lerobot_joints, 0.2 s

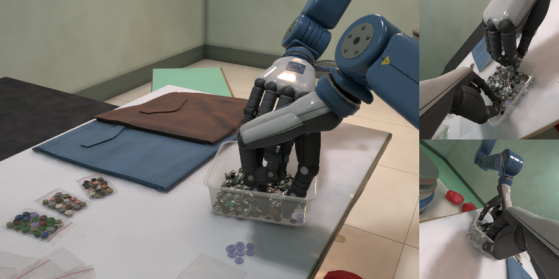R joints 77 21 -138 77 -151 -37 -157, 606 23 48, 5 45 -89, -28 86 42, 0, tips 21 56 176, 30 74 178, 6 77 178, -18 79 173, -40 74 155. L joints 5 27 -42 112 -8 -79 46, 554 164 38, -4 16 -99, -100 -3 4, 4, tips 31 -46 177, 30 -86 178, 8 -57 91, -14 -53 84, -30 -54 78. Torso joints 99. Camera 341 717 430, 46 -77 -44, -85 -52 1
{"right_j1.pos": 77.1, "right_j2.pos": 20.8, "right_j3.pos": -138.4, "right_j4.pos": 76.7, "right_j5.pos": -150.9, "right_j6.pos": -37.2, "right_j7.pos": -157.1, "right_grip.pos": 0, "right_thumb_x.pos": 21.2, "right_thumb_y.pos": 56.4, "right_thumb_z.pos": 176.5, "right_index_x.pos": 29.6, "right_index_y.pos": 74.3, "right_index_z.pos": 178.2, "right_middle_x.pos": 5.7, "right_middle_y.pos": 76.7, "right_middle_z.pos": 178.0, "right_ring_x.pos": -17.9, "right_ring_y.pos": 78.8, "right_ring_z.pos": 172.6, "right_little_x.pos": -39.6, "right_little_y.pos": 74.1, "right_little_z.pos": 155.3, "left_j1.pos": 4.6, "left_j2.pos": 27.3, "left_j3.pos": -41.9, "left_j4.pos": 112.5, "left_j5.pos": -8.2, "left_j6.pos": -78.7, "left_j7.pos": 46.4, "left_grip.pos": 3, "left_thumb_x.pos": 31.3, "left_thumb_y.pos": -45.9, "left_thumb_z.pos": 177.2, "left_index_x.pos": 29.8, "left_index_y.pos": -85.8, "left_index_z.pos": 178.0, "left_middle_x.pos": 7.9, "left_middle_y.pos": -56.9, "left_middle_z.pos": 91.0, "left_ring_x.pos": -14.2, "left_ring_y.pos": -53.3, "left_ring_z.pos": 83.6, "left_little_x.pos": -30.3, "left_little_y.pos": -53.8, "left_little_z.pos": 77.5, "t1.pos": 99.0}

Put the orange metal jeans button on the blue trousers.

{"right_j1.pos": 77.1, "right_j2.pos": 20.9, "right_j3.pos": -138.4, "right_j4.pos": 76.8, "right_j5.pos": -150.8, "right_j6.pos": -37.2, "right_j7.pos": -157.2, "right_grip.pos": 0, "right_thumb_x.pos": 22.1, "right_thumb_y.pos": 65.2, "right_thumb_z.pos": 173.7, "right_index_x.pos": 29.6, "right_index_y.pos": 68.4, "right_index_z.pos": 176.2, "right_middle_x.pos": 5.8, "right_middle_y.pos": 75.2, "right_middle_z.pos": 177.4, "right_ring_x.pos": -17.1, "right_ring_y.pos": 76.2, "right_ring_z.pos": 171.9, "right_little_x.pos": -39.5, "right_little_y.pos": 74.5, "right_little_z.pos": 155.3, "left_j1.pos": 3.0, "left_j2.pos": 27.4, "left_j3.pos": -43.1, "left_j4.pos": 112.3, "left_j5.pos": -14.2, "left_j6.pos": -76.2, "left_j7.pos": 48.7, "left_grip.pos": 4, "left_thumb_x.pos": 31.5, "left_thumb_y.pos": -44.1, "left_thumb_z.pos": 177.2, "left_index_x.pos": 29.8, "left_index_y.pos": -85.9, "left_index_z.pos": 178.0, "left_middle_x.pos": 7.9, "left_middle_y.pos": -57.0, "left_middle_z.pos": 91.0, "left_ring_x.pos": -13.9, "left_ring_y.pos": -52.7, "left_ring_z.pos": 84.0, "left_little_x.pos": -29.8, "left_little_y.pos": -54.1, "left_little_z.pos": 77.3, "t1.pos": 99.1}
